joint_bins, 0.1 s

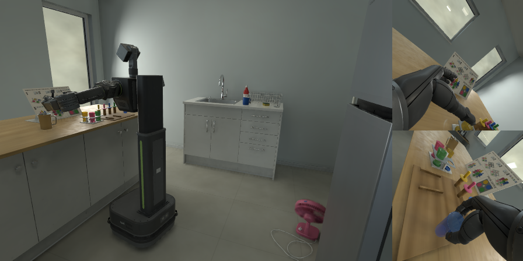R joints 102 66 -114 84 127 -53 -57, 539 -336 955, 0 0 -100, 50 87 0, 39, tips 13 12 104, 20 63 105, 5 63 105, -8 34 51, -18 33 46. L joints -65 72 53 119 10 20 155, 450 333 1092, 35 -94 0, -94 -35 0, 81, tips 13 10 103, 18 -89 104, 3 -90 105, -11 -90 102, -24 -88 86. Torso joints 714. Base. Camera -1174 1174 1305, 49 -83 -26, -86 -51 3

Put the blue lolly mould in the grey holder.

133 122 124 136 124 134 142 74 128 128 128 128 128 128 128 128 128 128 128 128 128 128 128 128 128 128 128 128 128 128 255 128 128 128 128 128 128 128 128 128 128 128 128 128 128 128 128 128 128 128
